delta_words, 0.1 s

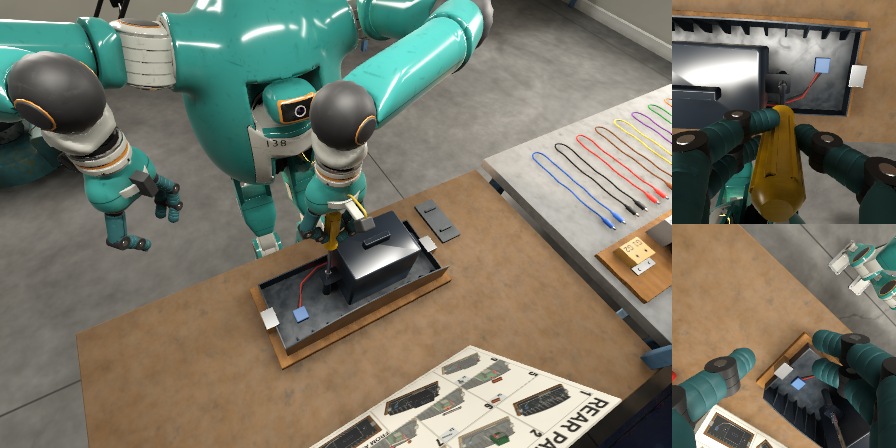R -252 447 281, 0 100 0, 30 0 95, 40, tips 0 -29 145, 12 28 147, -12 28 146. L 21 472 295, 0 100 -2, -88 -1 -47, 11, tips 0 14 143, 12 -11 144, -12 -18 146. Base. Camera 742, 5 83 55, 100 -6 0

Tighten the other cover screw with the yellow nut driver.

R right 0 close 1t500500500i500500500m500500500 L left 2 away 1 cw 29 close 11t500474486i500517492m500527488 B500500500
